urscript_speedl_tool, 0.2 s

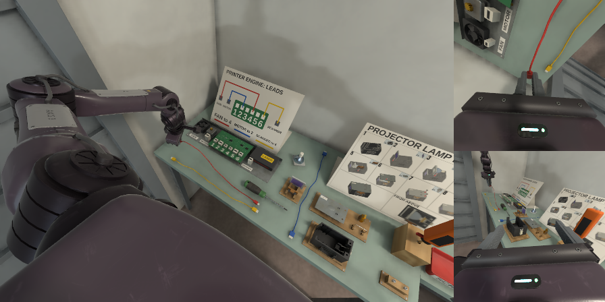R 482 582 -32, -36 7 93, 88 -31 36, 110. L -219 648 564, -14 94 29, -24 26 -94, 11. Base. Head 40 52. Camera 758, 0 79 61, 100 0 0

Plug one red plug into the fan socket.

speedl(in_tool([0.000, 0.000, 0.000, 0.00, 0.00, 0.00]), a=5) # right
rq_move(0) # right
speedl(in_tool([-0.037, -0.051, -0.102, 0.09, 0.42, -0.56]), a=5) # left
rq_move(255) # left
set_base([0.000, 0.000, 0.00])
set_head([0.00, 0.00])
